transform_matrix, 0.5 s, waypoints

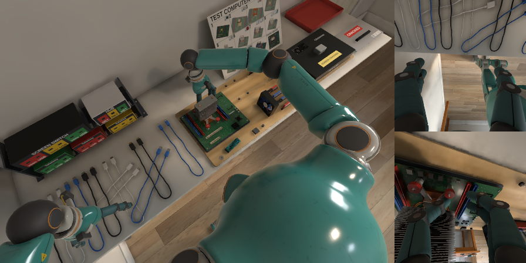R 534 -157 58, -28 -16 -95, 34 -94 6, 30, tips 0 -28 147, 12 19 147, -12 19 147. L 303 384 217, 0 0 -100, 0 -100 0, 126, tips 0 75 145, 12 -74 147, -12 -74 147. Base. Camera 133 149 795, 38 -21 -90, -58 -81 -5
right matrix: 0.899 0.339 -0.278 0.534 0.306 -0.939 -0.157 -0.157 -0.314 0.056 -0.948 0.058; gripper: 0.030; thumb: 0.000 -0.028 0.147; index: 0.012 0.019 0.147; middle: -0.012 0.019 0.147
left matrix: 1.000 0.000 -0.001 0.303 0.000 -1.000 -0.001 0.384 -0.001 0.001 -1.000 0.217; gripper: 0.126; thumb: 0.000 0.075 0.145; index: 0.012 -0.074 0.147; middle: -0.012 -0.074 0.147
base: 0.000 0.000 0.000

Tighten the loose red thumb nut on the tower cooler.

right matrix: 0.903 0.335 -0.269 0.533 0.303 -0.940 -0.156 -0.154 -0.305 0.060 -0.951 0.058; gripper: 0.028; thumb: 0.000 -0.025 0.147; index: 0.012 0.018 0.147
left matrix: 1.000 0.000 0.000 0.303 0.000 -1.000 0.000 0.384 0.000 0.000 -1.000 0.218
